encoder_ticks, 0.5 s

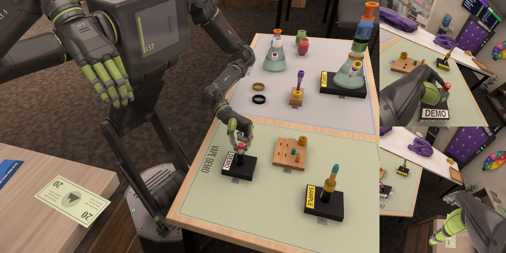R joints 118 85 -71 127 95 -98 43, 340 -338 428, 0 0 -100, 100 0 0, 96, tips 15 -12 123, 21 106 124, 4 106 125, -13 107 122, -28 104 102. L joints 27 29 -77 112 -38 -64 154, 447 -13 91, 55 -73 -41, -81 -59 -3, 5, tips 15 -32 124, 15 -61 125, 7 -44 67, -10 -42 60, -22 -41 54. Torso joints 467. Base. Camera 838 -587 738, -57 53 -63, 72 69 -7
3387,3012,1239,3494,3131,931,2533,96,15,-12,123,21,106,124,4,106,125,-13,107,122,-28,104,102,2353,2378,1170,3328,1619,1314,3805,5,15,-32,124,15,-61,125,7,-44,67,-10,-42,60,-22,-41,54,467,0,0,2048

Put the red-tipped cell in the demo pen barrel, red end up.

3387,3011,1239,3494,3131,931,2533,96,15,-12,123,21,106,124,4,106,125,-13,107,122,-28,104,102,2349,2375,1173,3325,1616,1312,3803,5,15,-32,124,15,-63,126,7,-44,67,-10,-42,60,-21,-41,54,467,0,0,2048
